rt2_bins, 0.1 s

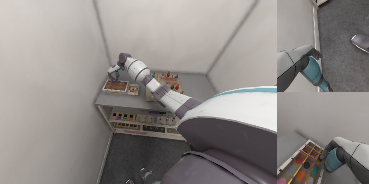R 822 -207 936, 2 4 -100, 58 81 4, 10, tips 21 43 154, 29 74 154, 5 73 154. L 78 366 272, -48 25 -84, -86 9 51, 119, tips 22 14 152, 30 -130 154, 6 -130 154. Base. Head -32 49. Camera 103 -41 1540, 56 -35 -75, -52 -85 0

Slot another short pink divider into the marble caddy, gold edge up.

0 123 119 133 128 128 122 227 128 128 128 128 128 128 128 128 128 128 128 128 128 128 128 0 128 128 128 128 128 128 128 128 128 128 128 128 128 128
